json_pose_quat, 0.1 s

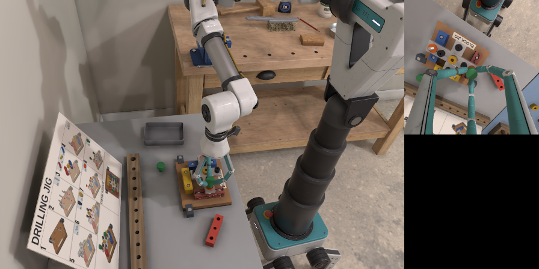R 433 52 103, 0 0 -100, 7 100 0, 23, tips 0 -18 198, 16 8 199, -16 9 199. Camera 660 639 944, -21 -67 -72, -97 25 5
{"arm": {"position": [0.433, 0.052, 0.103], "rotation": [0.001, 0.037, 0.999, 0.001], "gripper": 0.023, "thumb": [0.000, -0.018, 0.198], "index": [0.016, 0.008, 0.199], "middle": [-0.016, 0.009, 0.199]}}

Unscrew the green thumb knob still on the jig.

{"arm": {"position": [0.434, 0.053, 0.103], "rotation": [0.000, -0.278, 0.961, 0.002], "gripper": 0.008, "thumb": [0.000, 0.000, 0.192], "index": [-0.009, -0.005, 0.188], "middle": [0.010, -0.005, 0.188]}}
